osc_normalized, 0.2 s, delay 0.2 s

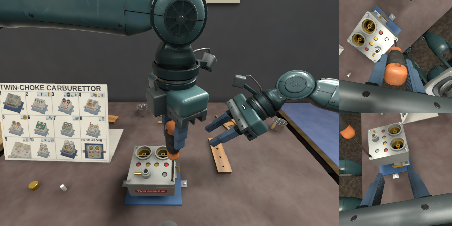R 415 -118 219, 1 72 -70, 100 0 1, 43. L 336 -10 293, 0 0 -100, -87 -50 0, 31. Base. Head 0 37. Camera 116 0 519, 80 0 -60, 0 -100 0

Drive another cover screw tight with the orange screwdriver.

[0.000, 0.000, 0.000, 0.000, 0.000, 0.000, 0.21, -0.003, 0.002, 0.000, -0.001, -0.001, -0.714, 1.00, 0.000, 0.000, 0.000, 0.000, 0.000]
